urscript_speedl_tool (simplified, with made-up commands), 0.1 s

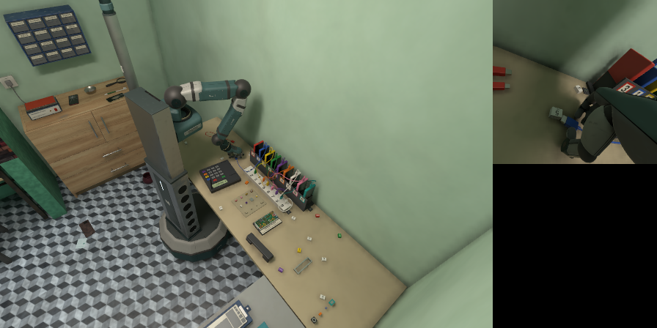R -52 1246 1231, -3 99 10, 99 2 10, 12, tips 17 28 106, 17 66 107, 7 43 75. Base. Camera 1249, 1 73 69, 100 -1 0

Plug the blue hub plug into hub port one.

speedl(in_tool([-0.002, 0.005, 0.019, -0.05, 0.03, -0.01]), a=5)
rq_move(224)
set_thumb([0.000, 0.000, 0.000])
set_index([0.000, 0.000, 0.000])
set_middle([0.000, 0.000, 0.000])
set_base([0.000, 0.000, 0.00])
